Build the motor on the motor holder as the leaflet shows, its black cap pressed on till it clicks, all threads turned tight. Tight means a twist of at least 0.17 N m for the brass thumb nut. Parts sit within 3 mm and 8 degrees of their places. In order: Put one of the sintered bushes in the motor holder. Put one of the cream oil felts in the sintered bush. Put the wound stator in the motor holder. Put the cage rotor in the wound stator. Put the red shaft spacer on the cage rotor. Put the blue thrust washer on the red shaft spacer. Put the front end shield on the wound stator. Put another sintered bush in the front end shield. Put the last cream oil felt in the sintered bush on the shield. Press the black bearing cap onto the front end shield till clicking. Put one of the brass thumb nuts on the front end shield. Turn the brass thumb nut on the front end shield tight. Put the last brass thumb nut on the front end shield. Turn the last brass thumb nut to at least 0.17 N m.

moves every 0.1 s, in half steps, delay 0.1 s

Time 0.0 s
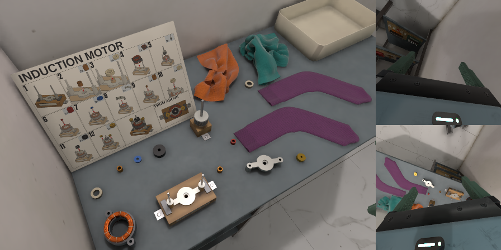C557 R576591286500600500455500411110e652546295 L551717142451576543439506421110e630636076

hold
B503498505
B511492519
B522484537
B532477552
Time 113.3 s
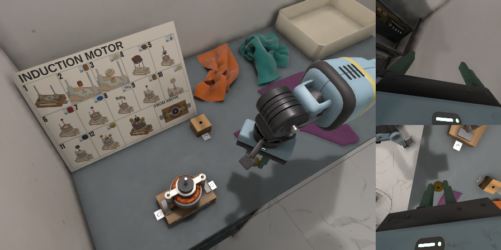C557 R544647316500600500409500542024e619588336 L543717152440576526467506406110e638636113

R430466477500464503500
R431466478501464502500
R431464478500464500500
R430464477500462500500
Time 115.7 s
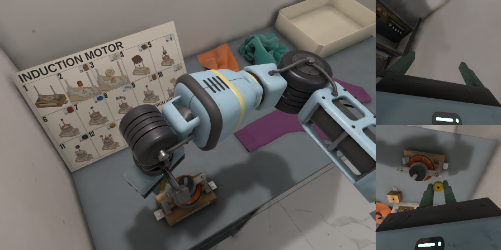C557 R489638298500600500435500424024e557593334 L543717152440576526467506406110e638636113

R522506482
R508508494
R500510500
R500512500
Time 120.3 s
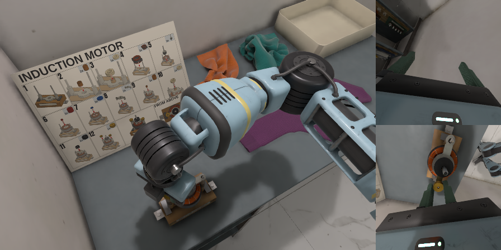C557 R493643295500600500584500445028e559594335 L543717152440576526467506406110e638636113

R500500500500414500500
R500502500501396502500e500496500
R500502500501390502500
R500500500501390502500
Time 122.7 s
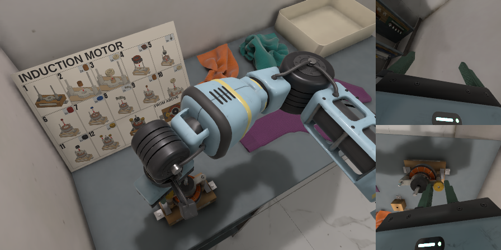C557 R493643295500600500437500423029e559594335 L543717152440576526467506406110e638636113

R500502500501390502500
R500500500501392502500e500496500
R500500500500398500500
R500500500500436500500
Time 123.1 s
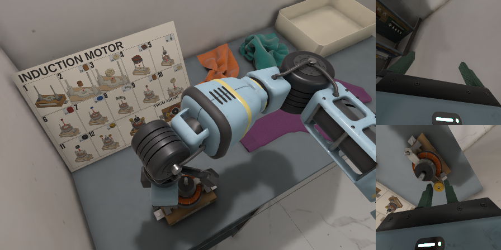C557 R493643295500600500513500401029e559594335 L543717152440576526467506406110e638636113

R500500500
hold
R500500500500500500492
hold
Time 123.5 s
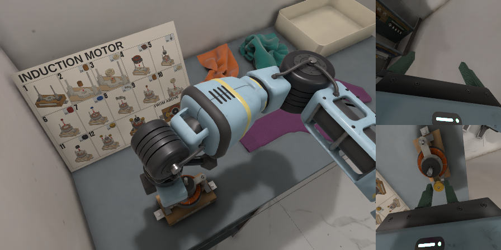C557 R493643295500600500540500409029e559593335 L543717152440576526467506406110e638636113

hold
R498500501500502500495
R498500501500508500500
R498500501500546500500
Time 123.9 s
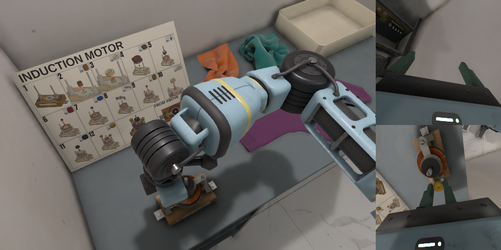C557 R493643295500600500540500409024e559593335 L543717152440576526467506406110e638636113

R500500503500586500500
R500500503500606500500
R500500503499610498500e500494500
R500500503499610498500
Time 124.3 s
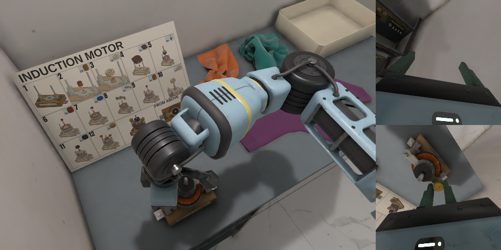C557 R493643295500600500489500401024e559594335 L543717152440576526467506406110e638636113

R500500503500610500500
R500500503500612500500
R500500503500612500500
R500500503499612498500e500496500
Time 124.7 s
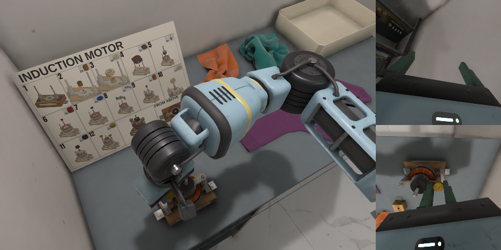C557 R493643294500600500421500439024e559594335 L543717152440576526467506406110e638636113

R500500503499612498500
R500500503500612500500
R500500503502610499500
R500500503500610497500
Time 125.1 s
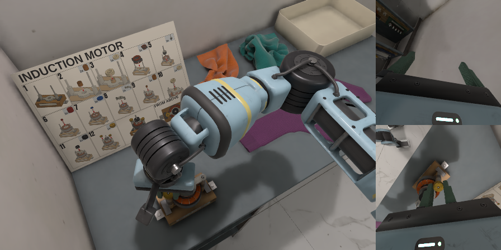C557 R493643294500600499401500517024e559594335 L543717152440576526467506406110e638636113

R500500503499610498500e501496502
R500500503500612500500
R501500502502612499500
R501500502500610497500
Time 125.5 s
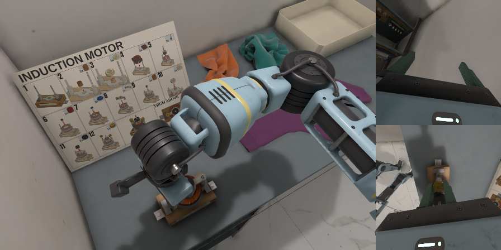C557 R493643295500600500444500583024e559594335 L543717152440576526467506406110e638636113

R501500502499610498500
R501500502500610500500e504496502
R501500502500608500500
R501500502499610498500
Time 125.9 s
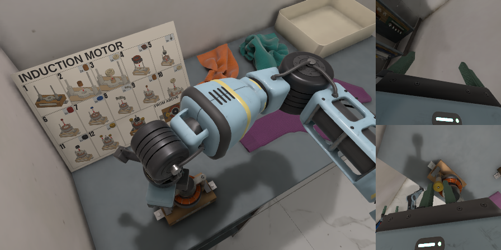C557 R493643295500600500523500597024e559594335 L543717152440576526467506406110e638636113

R501500502499610498500
R501500502499610498500
R501500502499610498500e500496500
R501500502499610498500
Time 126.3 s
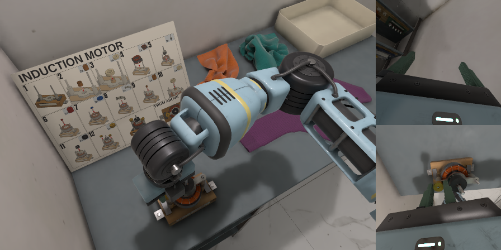C557 R493643295500600500586500550024e559594335 L543717152440576526467506406110e638636113

R501500502500608500500
R501500502502610499500
R501500502499602498500
R501500502499566498500
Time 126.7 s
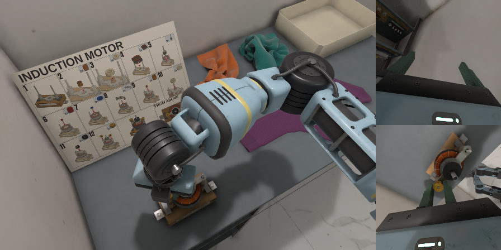C557 R493643295500600500596500472024e559594335 L543717152440576526467506406110e638636113

hold
hold
hold
R501500502500500500510
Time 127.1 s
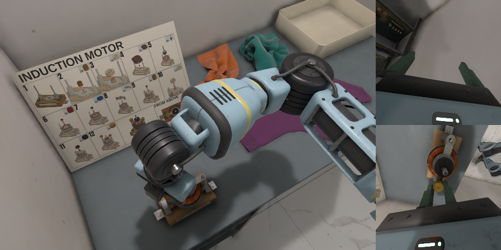C557 R493643295500600500584500445024e559595335 L543717152440576526467506406110e638636113

R501500502500500500504
R500500500
hold
R499500498500474500500e496492498
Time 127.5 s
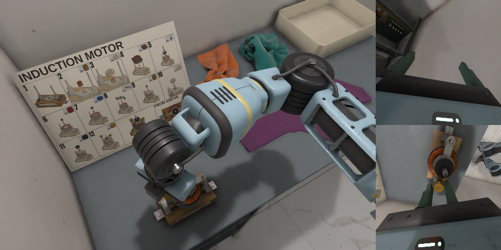C557 R493643295500600500583500445028e560595335 L543717152440576526467506406110e638636113

R500500500500432500500
R500500500501402502500
R500500500501392502500
R500500500501390502500
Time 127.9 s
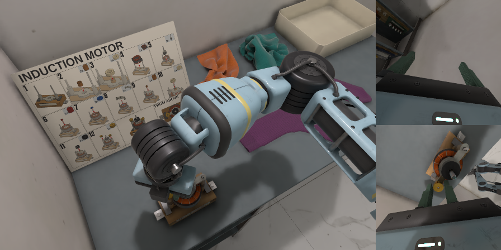C557 R493644295500600500599500484028e559594335 L543717152440576526467506406110e638636113

R500500500500390500500e496496498
R500500500500390500500
R498498501501390502500
R500500500501390502500
